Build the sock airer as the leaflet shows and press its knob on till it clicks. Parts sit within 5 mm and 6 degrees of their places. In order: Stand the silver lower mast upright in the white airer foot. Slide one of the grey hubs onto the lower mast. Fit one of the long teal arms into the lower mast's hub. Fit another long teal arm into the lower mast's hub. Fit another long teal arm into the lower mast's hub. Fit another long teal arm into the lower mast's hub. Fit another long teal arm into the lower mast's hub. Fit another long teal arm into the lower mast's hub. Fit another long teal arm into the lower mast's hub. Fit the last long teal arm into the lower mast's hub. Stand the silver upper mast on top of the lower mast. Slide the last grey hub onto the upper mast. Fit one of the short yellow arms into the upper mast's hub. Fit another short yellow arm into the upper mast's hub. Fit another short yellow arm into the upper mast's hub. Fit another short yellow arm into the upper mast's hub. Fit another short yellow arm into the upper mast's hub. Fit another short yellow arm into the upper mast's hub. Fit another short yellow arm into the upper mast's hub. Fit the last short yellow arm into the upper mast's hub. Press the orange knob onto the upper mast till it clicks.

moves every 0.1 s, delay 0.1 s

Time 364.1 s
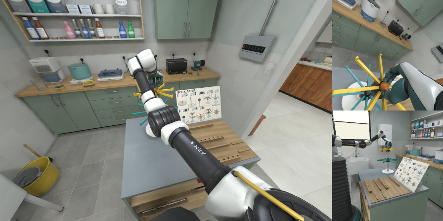C537 R482580414500600499526501597018t515528624i524560625m506560625r490543556l478542551e498568323

R500495498t500501500i500499500m499500500r500500501
R500494498t500498500i500502500m500502500
R499494498t500496500i500504500m500504500
Rt500490500i500513500m501512500r500499502l500499501
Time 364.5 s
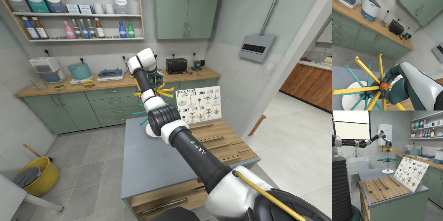C537 R483579414500600498526502597020t515526625i524560625m506561625r490543557l478542551e498567323

Ri500515500m500514500r500498504l501497503
R500495498r500498506l501499503
R500489498l501499506
R504482498r500501503l501499504
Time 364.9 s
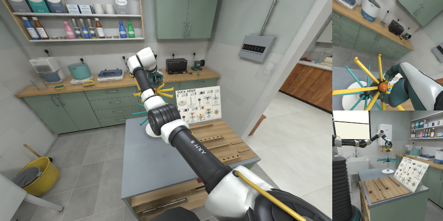C537 R482578414500600498526502597043t515517625i524575625m506575625r490541561l478540554e498566323

R510478497501500501500r500500502l500499504
R522481496r500500502
R537488495501500502500
R547496494r500499501l501500501
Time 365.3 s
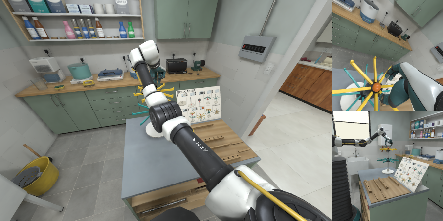C537 R487571414499600499525501597045t515516625i524577625m506576625r490541564l478539559e500564324

R551502493500500501500r500499501
R549506491500500501500
R548509488
R545514486
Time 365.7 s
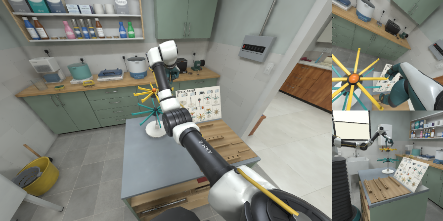C537 R508572411497600500526501597045t515516625i524577625m506576625r490540566l479539560e511575328

R541521484500500500500
R537527483
R534530482
R533532480
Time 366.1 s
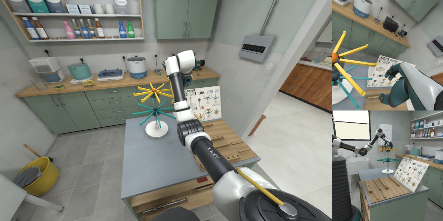C537 R526581405497600500526501597045t515516625i524577625m506576625r490540566l479539560e526590326

R532532479499500499500
R529529479499500498500
R524524480499500498500
R518518483
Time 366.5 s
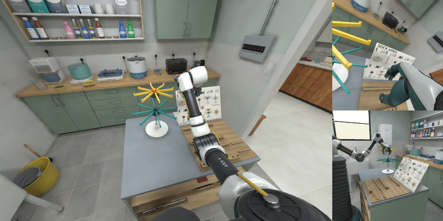C537 R541596396498600500526501597045t515516625i524577625m506576625r490540566l479539560e548606317

R514514486499500498500
R510510490
R506505493
R502502496
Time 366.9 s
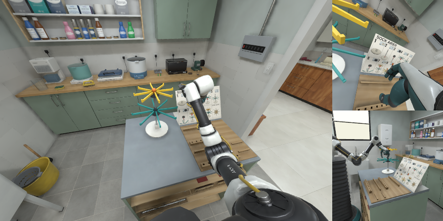C537 R546602391500600499525501597045t515516625i524577625m506576625r490540566l479539560e555609313

hold
hold
hold
R500498498
R499497498t500507500i500494500m500495500
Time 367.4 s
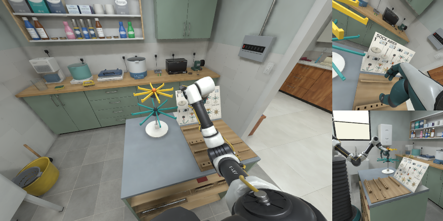C537 R547603391500600499525501597045t515516625i524577625m506576625r490540566l479539560e557610312

R495495499501501502500t500513500i500488500m500489500
R490492501502502504500t500513500i500488500m500489500
R484489503503503506500t500504499i500498500m500499500
R478486504503503508500t501516496i499492498m500493498r500500498l500500498
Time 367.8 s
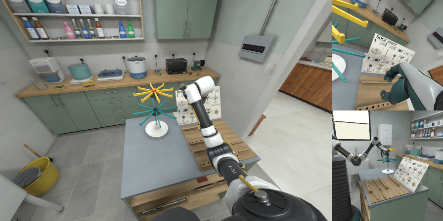C537 R544601391496600501527501596022t515528625i524565626m506566625r490540566l479539560e554609313

R472481505505504511500t500505498i499496499m500497499r500499500l500500499
R468478506506505512500t502518494i499489497m500490497r500500498l500500498
R465476506506505513500t500495502i500501501m500499501r500500501l500500501
R464476507506505514500t500504500i500498500m500498500r500501500l501500500
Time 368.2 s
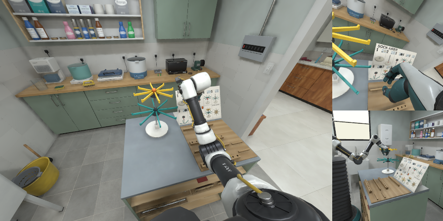C537 R534595394483598507533499595008t516538622i523560624m506562623r490540565l479539558e547608316

R464475507507505515500t499489504i501505502m500504502r500500502l500500501
R465476506507505515500t499494502i501502501m500502501r500500501l500500501
R465477505506505515500
R467479505505505514500
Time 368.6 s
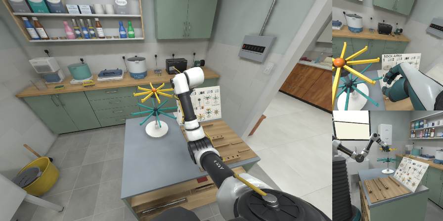C537 R516584399461590520541498591015t515533624i524562625m506563625r490540566l479539559e532605319

R473485504505504512500
R481494502504504510500
R490505500
R497512499501501502500
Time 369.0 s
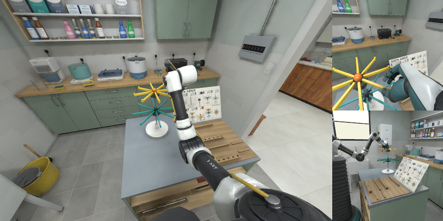C537 R506579401449582527546499589016t515532625i524562626m506563625r490540566l479539560e527605318

R500511498
R500507498
hold
hold
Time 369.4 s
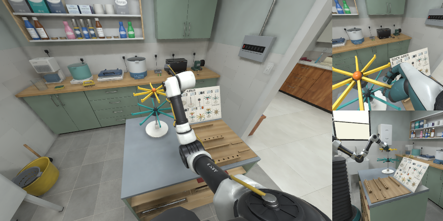C537 R505584401448581528547499588016t515532625i524562626m506563625r490540566l479539560e527609315

hold
hold
hold
R498499497500502500500
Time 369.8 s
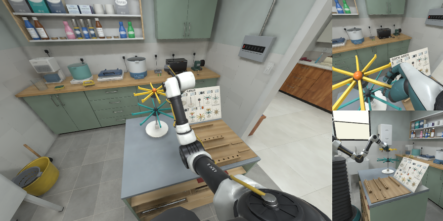C537 R505584401448581528547499588016t515532625i524562626m506563625r490540566l479539560e527609315

R497499494500505500500
R496498493500506500500
R496498492500506500500
R496498493500506500500
